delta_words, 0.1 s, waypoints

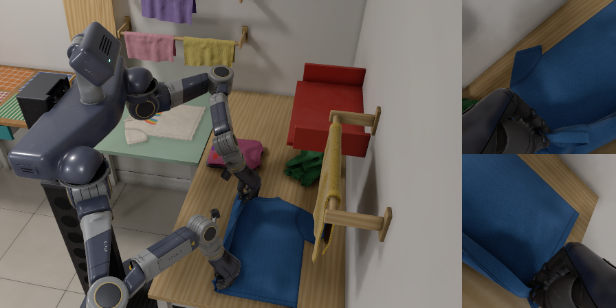R -36 1134 765, -31 95 5, 93 32 -16, 0, tips 14 40 124, 22 50 125, 3 49 125, -12 47 121, -27 49 110. L 43 1084 1045, -21 98 4, -96 -22 16, 0, tips 14 -39 126, 22 -51 126, 4 -51 125, -13 -47 122, -28 -49 110. Base. Camera 1982, 0 64 77, 100 0 0

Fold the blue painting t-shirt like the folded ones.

R right 11 down 3 near 2 tipaway 1 tipleft 4t505533483i496480490m501491495r500500500l500501500 L right 39 down 19 near 8 tipaway 0 open 1t505462480i496521490m501509495r500500500l500499500 B500500500
